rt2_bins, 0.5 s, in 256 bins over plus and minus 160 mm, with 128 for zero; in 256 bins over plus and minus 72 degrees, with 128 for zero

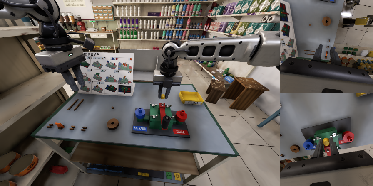R 469 -135 163, 0 0 -100, -14 -99 0, 21. L 421 204 269, 1 0 -100, -97 23 -1, 26. Base. Head -3 38. Camera 126 -4 453, 79 -4 -62, -5 -100 0

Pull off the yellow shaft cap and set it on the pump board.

0 174 117 53 128 128 128 254 128 128 128 128 128 128 194 128 128 128 128 128
